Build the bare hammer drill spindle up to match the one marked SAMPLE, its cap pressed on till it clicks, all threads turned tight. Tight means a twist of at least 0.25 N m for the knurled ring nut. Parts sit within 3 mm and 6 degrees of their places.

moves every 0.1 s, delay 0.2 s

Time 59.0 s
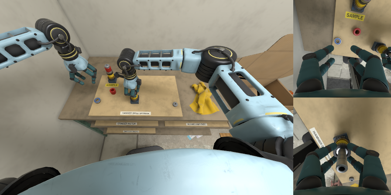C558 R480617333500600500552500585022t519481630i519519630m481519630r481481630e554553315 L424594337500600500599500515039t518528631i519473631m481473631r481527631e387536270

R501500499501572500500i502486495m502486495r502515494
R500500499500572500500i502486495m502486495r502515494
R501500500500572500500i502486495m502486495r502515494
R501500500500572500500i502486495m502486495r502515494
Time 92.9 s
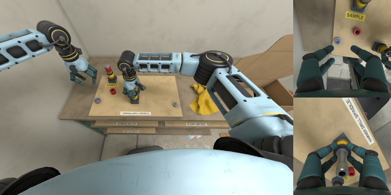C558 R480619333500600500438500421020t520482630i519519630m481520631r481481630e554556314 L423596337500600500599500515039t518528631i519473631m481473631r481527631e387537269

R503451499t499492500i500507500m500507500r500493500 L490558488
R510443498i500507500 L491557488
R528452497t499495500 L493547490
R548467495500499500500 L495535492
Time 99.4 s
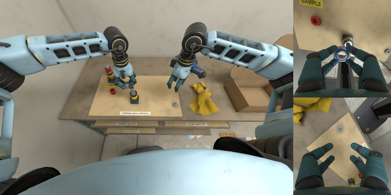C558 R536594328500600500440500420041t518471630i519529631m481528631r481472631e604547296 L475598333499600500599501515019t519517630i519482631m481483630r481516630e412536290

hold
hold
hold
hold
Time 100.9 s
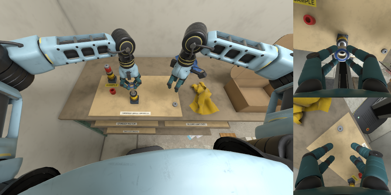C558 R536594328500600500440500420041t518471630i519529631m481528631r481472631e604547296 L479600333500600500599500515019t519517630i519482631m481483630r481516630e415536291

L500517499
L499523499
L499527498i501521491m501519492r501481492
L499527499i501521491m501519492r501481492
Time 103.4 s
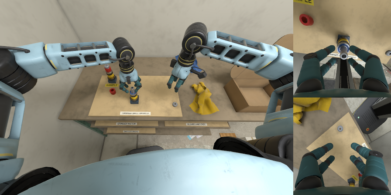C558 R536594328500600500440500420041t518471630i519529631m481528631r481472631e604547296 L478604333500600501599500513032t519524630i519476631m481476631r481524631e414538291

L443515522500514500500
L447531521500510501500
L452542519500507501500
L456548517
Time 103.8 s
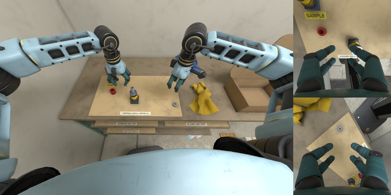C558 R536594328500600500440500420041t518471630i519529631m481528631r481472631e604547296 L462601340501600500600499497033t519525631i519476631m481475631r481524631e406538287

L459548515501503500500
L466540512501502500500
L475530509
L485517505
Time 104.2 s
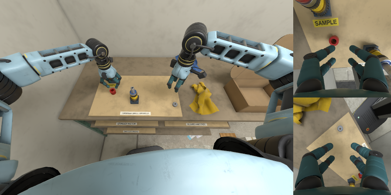C558 R536594328500600500440500420041t518471630i519529631m481528631r481472631e604547295 L445617347500600500599500490033t519525631i519476631m481475631r481524631e401547285

hold
hold
hold
hold
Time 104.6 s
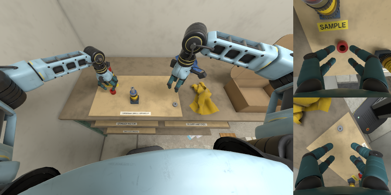C558 R536594328500600500440500420041t518471630i519529631m481528631r481472631e604547296 L440623349500600500599500489033t519525631i519476631m481475631r481524631e401549285

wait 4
L501499499
hold
hold
hold
L501510499500501500500
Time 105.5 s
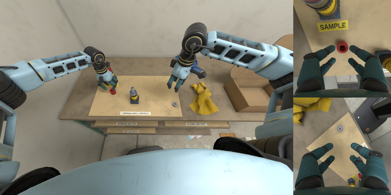C558 R536594328500600500440500420041t518471630i519529631m481528631r481472631e604547296 L441623349500600500599500489033t519525631i519476631m481475631r481524631e401549285

L501521499
L501526499
L501525500
L501521499
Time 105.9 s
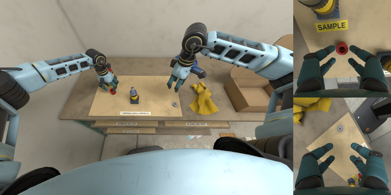C558 R536594328500600500440500420041t518471630i519529631m481528631r481472631e604547296 L441627349500600500599500489033t519525631i519476631m481475631r481524631e402551285

L501517499500500500500
L500511498
hold
hold
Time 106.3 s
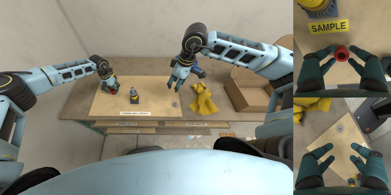C558 R536594328500600500440500420041t518471630i519529631m481528631r481472631e604547296 L441634349500600500599500489033t519525631i519476631m481475631r481524631e404554286

hold
Lt500490500i500510501m500506500r500490501
hold
Lt500494499i500505500r500496500
Lt500496500i500502500m500506500r500499500
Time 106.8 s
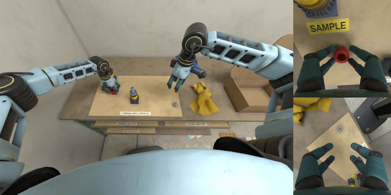C558 R536594328500600500440500420041t518471630i519529631m481528631r481472631e604547296 L441635349500600500599500489029t519523631i519477631m481476631r481523631e404555286

Lt500497499i500505498m500504499r500495498
Lt500493498i500513496m500510497r500487496
Lt500489495i500519492m500516493r500481492
Lt500489495i500519492m500517493r500481492
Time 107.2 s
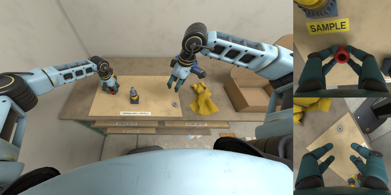C558 R536594328500600500440500420041t518471630i519529631m481528631r481472631e604547296 L441635349500600500599500489017t519516631i519482632m481482632r481518631e404555286

Lt500491496m500514494r500483493
Lm500514494
Lt499492497m500514494r500483493
hold
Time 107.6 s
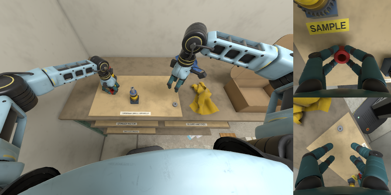C558 R536594328500600500440500420041t518471630i519529631m481528631r481472631e604547296 L441635349500600500599500489011t519512629i519485631m481485630r481515631e404555286

hold
L500490499
L501479498e499487501
L506465496
L512455493
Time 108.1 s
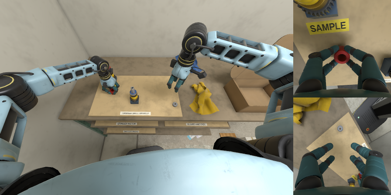C558 R536594328500600500440500420041t518471630i519529631m481528631r481472631e604547295 L441634349500600500599500488011t519512629i519485631m481485630r481515631e403554286

L523448489
L533445485
L539445483
L542445481
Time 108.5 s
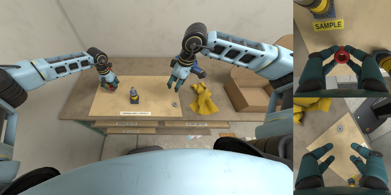C558 R536594328500600500440500420041t518471630i519529631m481528631r481472631e605547296 L446619347500600501599500489011t519513630i519485631m481485630r481515631e402545286

L544448480
L546454479
L549470478
L550486478
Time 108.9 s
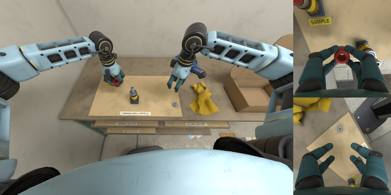C558 R536594328500600500440500420041t518471630i519529631m481528631r481472631e604547296 L460601341500600501599500489011t519513630i519485631m481485630r481515631e406538287

L544498480
L534503484
L520503490
L509502494
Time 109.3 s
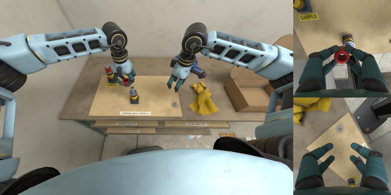C558 R536594328500600500440500420041t518471630i519529631m481528631r481472631e604547296 L476596334500600500599500489011t519513630i519485631m481485630r481515631e414536291

hold
Lt499492497i501518492r501482492
hold
hold
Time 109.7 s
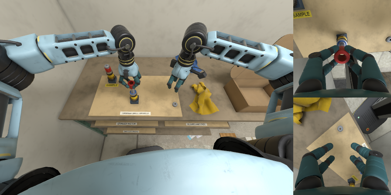C558 R536594328500600500440500420041t518471630i519529631m481528631r481472631e604547296 L480597333500600500599500489011t519513630i519485631m481485630r481515631e415536291

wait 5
L498504499
L498508500
L498511500
L499511499
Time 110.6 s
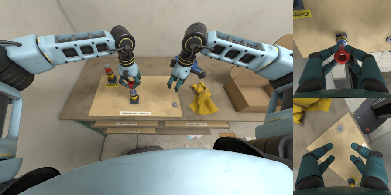C558 R536594328500600500440500420041t518471630i519529631m481528631r481472631e604547296 L479598333500600500599500489011t519513630i519485631m481485630r481515631e415536291

L499514499e501504501
L500517499e503505502
L499521499
L499521499
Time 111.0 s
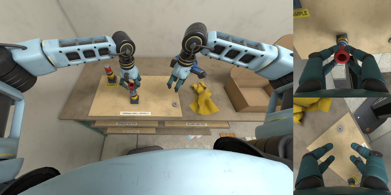C558 R536594328500600500440500420041t518471630i519529631m481528631r481472631e604547296 L479602333500600500599500489011t519513630i519485631m481485630r481515631e415538292

L499518498i501518492m501514495r501482492
L499513499
hold
Lt499494498i501514494m501511496r501486494
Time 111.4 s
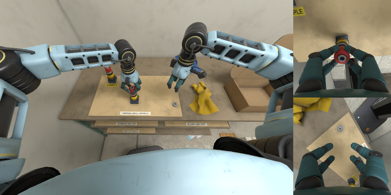C558 R536594328500600500440500420041t518471630i519529631m481528631r481472631e604547296 L479610333500600500599500489011t519513630i519485631m481484630r481515631e415541292

Lt500498500i500505499m500504499r500495499
Lt500501500i500499500m500499500r500501500
Lt500503500i500497500m500497500r500503500
Lt500505500i500495500m500495500r500505500
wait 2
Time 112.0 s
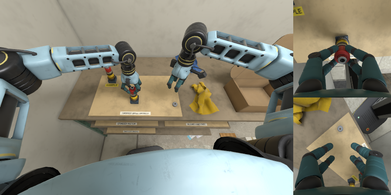C558 R536594329500600500440500420041t518471630i519529631m481528631r481472631e604547296 L479610333500600500599500489015t520515630i519483631m481483630r481517631e415541292

Lm500501500
Lt499502500i500498500m500500501
Lm500499500r500501500
Lt499502501
Lm500499500
Lt500501500
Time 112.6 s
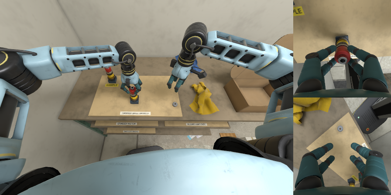C558 R536594328500600500440500420041t518471630i519529631m481528631r481472631e604547296 L479610333500600500599500489026t519521631i519478631m481479631r481521631e416541292

Lt500501500
hold
R502506498500494500500 L499491499t500502500i500498500m500498500r500502500
R508518497500483500500 L498477499
R515533496500468500500 L488466500
R521547496501454500500e516511483 L470465501
R524555495501446500500 L449472503
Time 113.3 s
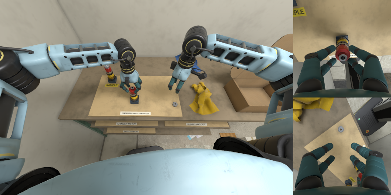C558 R538599328500600500454500411041t518471630i519529631m481528631r481472631e606549294 L478605333500600500599500489030t519523631i519477631m481477631r481523631e414539291

R525558495500443500500 L432482504
R522553495500448500500 L423489504
R518543496501458500500 L419492504
R513529496501471500500 L419493504
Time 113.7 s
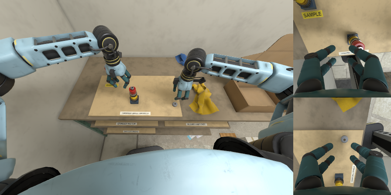C558 R545616327500600499508499400041t518471630i519529631m481528631r481472631e610552289 L462597334501600500599499489031t519523631i519476631m481477631r481524631e405536287

L420494504e468501470
L428495503e475500474
R500501499 L441496502
L460497501
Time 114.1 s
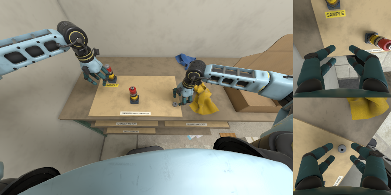C558 R549625326500600500539500408041t518471630i519529631m481528631r481472631e613555286 L436595336501600500599499488031t519523631i519476631m481476631r481524631e391537276

L478498501
hold
hold
hold
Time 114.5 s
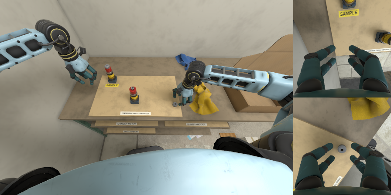C558 R550626326500600500539500408041t518471630i519529631m481528631r481472631e613555286 L423595337501600500599499488031t519523631i519476631m481476631r481524631e386538270

hold
R500510499500499500500
R500520500
R500526500
R500524499
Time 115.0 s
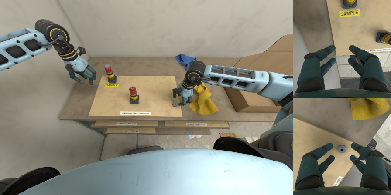C558 R550627327500600500540500408041t518471630i519529631m481528631r481472631e612556286 L423595337500600500599500489031t519523631i519476631m481476631r481524631e386538270

R501521499501500500500
R500517498
R500511499
R500505499
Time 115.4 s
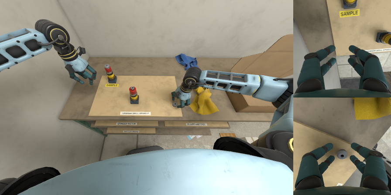C558 R550636327500600500540500408041t518471630i519529631m481528631r481472631e611559287 L423595337500600500599500489031t519523631i519476631m481476631r481524631e386538270

hold
hold
hold
Rt500510500i500490500m500490500r500509500
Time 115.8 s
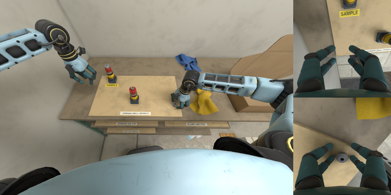C558 R550638327500600500540500408041t518471630i519529631m481528631r481472631e611559287 L423595337500600500599500489031t519523631i519476631m481476631r481524631e386538270

Rt500502501i500496500m500496500r500504500
Rt500502500m500497500
Rt500504500i500496500m500495500r500504500
Rt500505500m500495500
hold
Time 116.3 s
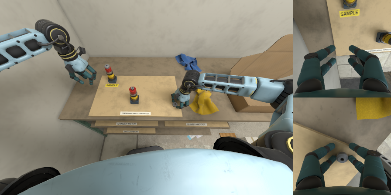C558 R550638327500600500540500408033t518475631i519524631m481524631r481476631e611559287 L423595337500600500599500489031t519523631i519476631m481476631r481524631e386538270

Rt500499500i500499500m500497499r500502500
Rt500502499i500495499m500492498r500507498
hold
Rt500503499
Ri500498499m500493498r500507498
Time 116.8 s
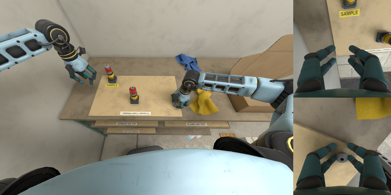C558 R550638327500600500540500408022t518480630i519519630m481522631r481478631e611559287 L423595337500600500599500489031t519523631i519476631m481476631r481524631e386538270

hold
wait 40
R500489499
R498477499
R489465501
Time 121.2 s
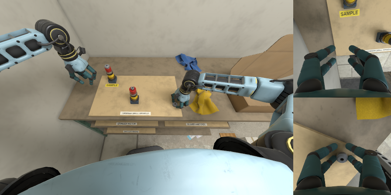C558 R550637326500600500540500408017t518482630i519515629m481522631r481478631e611559287 L423595337500600500599500489031t519523631i519476631m481476631r481524631e386538270

R477458502
R461456504e479489527
R447457506
R439459507
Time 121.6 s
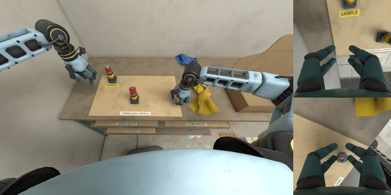C558 R543624328500600501540501408017t518482630i519516629m481522631r481478631e609556290 L423594337500600500599500489031t519523631i519476631m481476631r481524631e386538270

R436459507
R435459506
R435459506
R435461506
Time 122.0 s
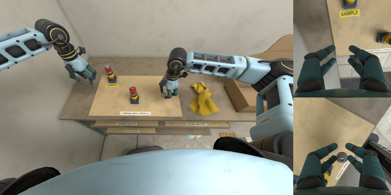C558 R523610330500600500540500408017t518482630i519516629m481522631r481478631e594553303 L423594337500600500599500489031t519523631i519476631m481476631r481524631e386537269

R434465507
R434477507
R436490506
R446500505
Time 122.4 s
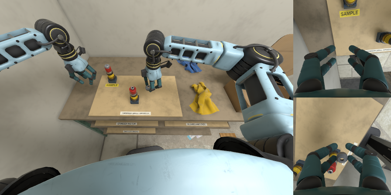C558 R503600332501600500540500408017t518482630i519516629m481522631r481478631e579549311 L423594337500600500599500489031t519523631i519476631m481476631r481524631e386537269

R459504504
R476504502
hold
hold
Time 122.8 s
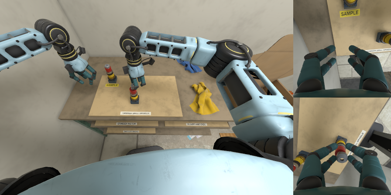C558 R486599334501600499540499409017t518482630i519516629m481522631r481478631e561548315 L423594337500600500599500489031t519523631i519476631m481476631r481524631e387537269

hold
hold
hold
hold
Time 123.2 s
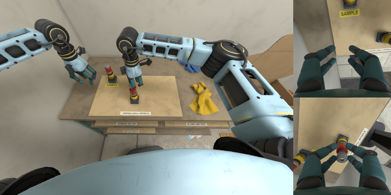C558 R484599334500600500540500408017t518482630i519516629m481522631r481478631e558549315 L423594337500600500599500489031t519523631i519476631m481476631r481524631e386537269

hold
hold
hold
R502499500
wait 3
R502504499
R502508499
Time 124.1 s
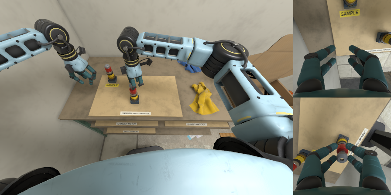C558 R484599335500600500540500408017t518482630i519516629m481522631r481478631e558549315 L423594337500600500599500489031t519523631i519476631m481476631r481524631e386537269

R502510499
R502510499
R501509498
R501508498
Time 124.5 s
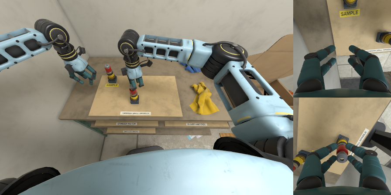C558 R485602335500600500540500408017t518482630i519516629m481522631r481478631e559549315 L423594337500600500599500489031t519523631i519476631m481476631r481524631e386537269

hold
R501502499
Rt500498501i500503501m500496499r500504499
Rt500494501i500508502m500502500r500499500
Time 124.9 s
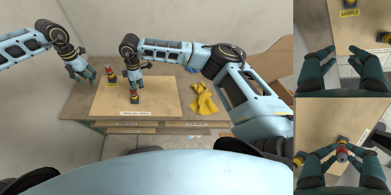C558 R485604335500600500540500408017t518482630i519516629m481522631r481478631e559551315 L423594337500600500599500489031t519523631i519476631m481476631r481524631e386537269

Rt500491501i500511502m500505500r500495500
Ri500510501m500506500r500495500
Rr500495500
Ri500503500r500498500
Rm500501500
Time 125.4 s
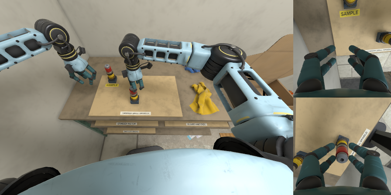C558 R485605335500600500540500408035t518474631i519526631m481526631r481474631e559551315 L423594337500600500599500489031t519523631i519476631m481476631r481524631e386537269

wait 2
R501491499
R501484499t500504500i500495500m500495500r500505500
R501484499
Rt500504500i500495500m500495500
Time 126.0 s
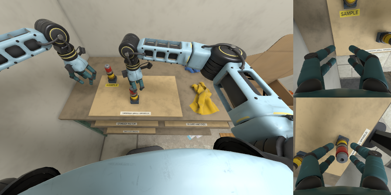C558 R485603335500600500540500408038t518473631i519527631m481528631r481472631e559550315 L423594337500600500599500489031t519523631i519476631m481476631r481524631e386537269

Rt500504500i500495500m500495500r500505500
Rt500504500i500495500m500495500r500505500
R501499499t500504500i500495500m500495500
Rt500504500i500495500m500495500r500505500
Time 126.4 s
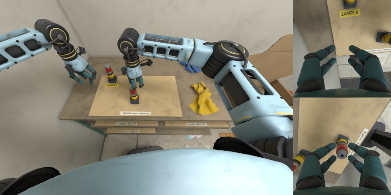C558 R485600335500600500540500408028t518478631i519522631m481523631r481477631e559549315 L423594337500600500599500489031t519523631i519476631m481476631r481524631e386537269

Rt500504500i500495500m500495500r500505500
Rt500504500i500495500m500495500
Rt500504500i500495500m500495500r500505500
Rt500504500i500495500m500495500r500505500
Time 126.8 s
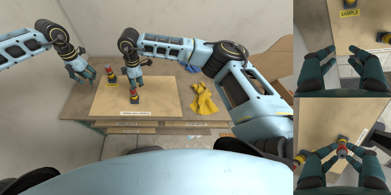C558 R485600335500600500540500408016t518483631i519516631m481516631r481484631e559549315 L423594337500600500599500489031t519523631i519476631m481476631r481524631e386537269

Rt500504500i500495500m500495500
Rt500504500i500495500m500495500r500505500
Rt500504500i500495500m500495500r500505500
Rt500504500i500495500m500495500
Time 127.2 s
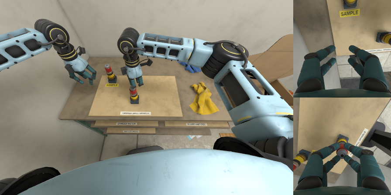C558 R485600335500600500540500408007t518488631i519511631m481511631r481488631e559549315 L423594337500600500599500489031t519523631i519476631m481476631r481524631e386537269

Rt500504500m500496500r500505500
Rt500504500m500497500
R501502499t500503499i500495498m500495498r500505498
R501504499t500504498i500492497m500492497r500507497
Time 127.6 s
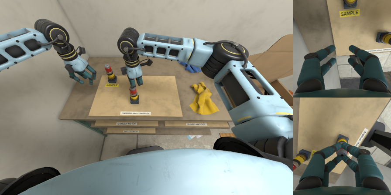C558 R485600335500600500540500408000t518492631i519506632m481507632r481493631e559549315 L423594337500600500599500489031t519523631i519476631m481476631r481524631e386537269

R501506499r500506497
R501506499i500493497m500493497
R501508499
R500510499
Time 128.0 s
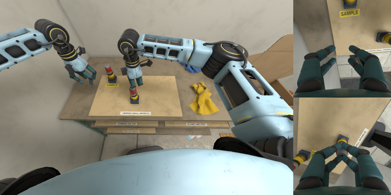C558 R484601335500600500540500408000t518493631i519505631m481506631r481493631e559549315 L423594337500600500599500489031t519523631i519476631m481476631r481524631e386537270

Rt500503499i500494498m500495498
Rr500505498
R500509500i500495497
Ri500495497
